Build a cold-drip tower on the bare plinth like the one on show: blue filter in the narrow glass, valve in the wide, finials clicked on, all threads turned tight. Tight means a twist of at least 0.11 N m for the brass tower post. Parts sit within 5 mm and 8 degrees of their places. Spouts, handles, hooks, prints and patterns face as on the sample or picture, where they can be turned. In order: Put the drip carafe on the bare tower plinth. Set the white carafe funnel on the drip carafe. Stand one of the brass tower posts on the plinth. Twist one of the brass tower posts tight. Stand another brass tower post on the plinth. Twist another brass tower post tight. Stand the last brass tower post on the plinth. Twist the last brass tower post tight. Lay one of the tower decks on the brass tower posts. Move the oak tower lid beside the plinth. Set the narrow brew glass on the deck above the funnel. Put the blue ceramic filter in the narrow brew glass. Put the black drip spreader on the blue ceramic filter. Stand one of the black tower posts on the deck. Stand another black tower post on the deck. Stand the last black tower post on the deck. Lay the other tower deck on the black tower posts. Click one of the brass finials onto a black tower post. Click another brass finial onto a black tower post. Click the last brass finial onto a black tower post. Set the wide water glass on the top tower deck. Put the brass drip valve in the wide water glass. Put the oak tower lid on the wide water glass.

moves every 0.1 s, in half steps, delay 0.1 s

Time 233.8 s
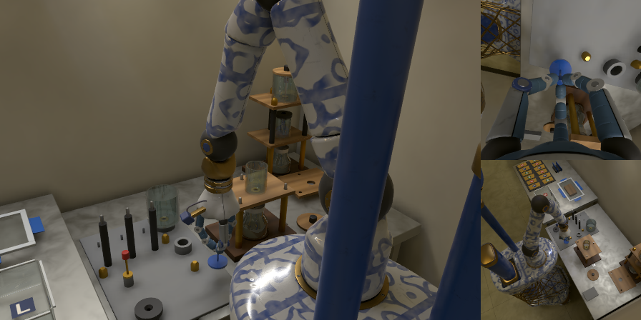C525 R492638436500600500468501595007t500487645i509505645m490505645e522501411

R522404543500498500500
R525408550
R528412556
R530418560499498497500
R533422567
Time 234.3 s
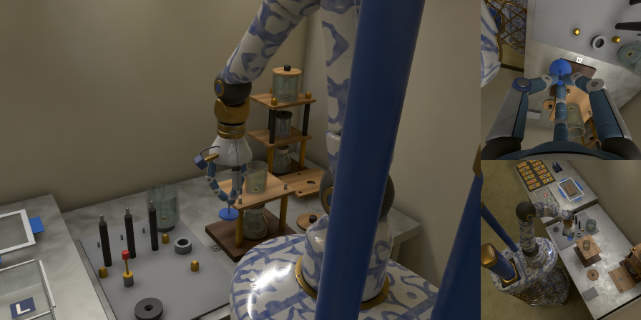C525 R498612449500600499467500594007t500487645i509505645m490506645e537495400

R537428572
R538436577500498500500
R541446581
R540466583
R537488576
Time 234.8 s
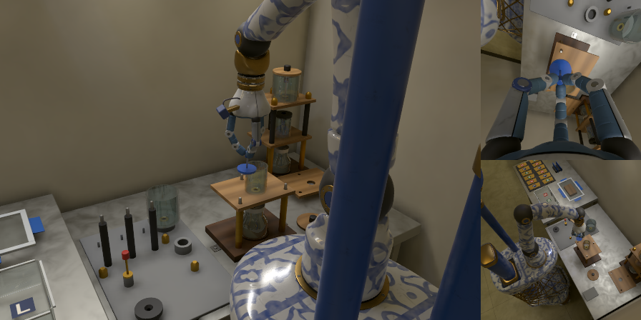C525 R509595469499600499465501594007t500487645i509505645m490506645e538496404

R525512550
R510528521
R501520506
R500508500
hold
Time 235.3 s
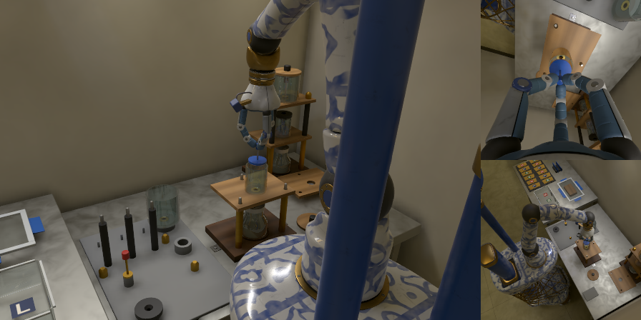C525 R513598478500600499465501594007t500487645i509505645m490506645e536497410

hold
R499510502501498498500
R497520501502498497500
R497524501
R500524500
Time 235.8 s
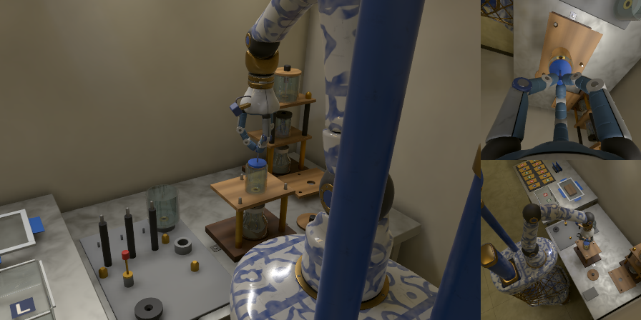C525 R513601478501600500464501593007t500487645i509505645m490506645e535498412

R502526501
R500524500
R500524500
R500524500
R500522500
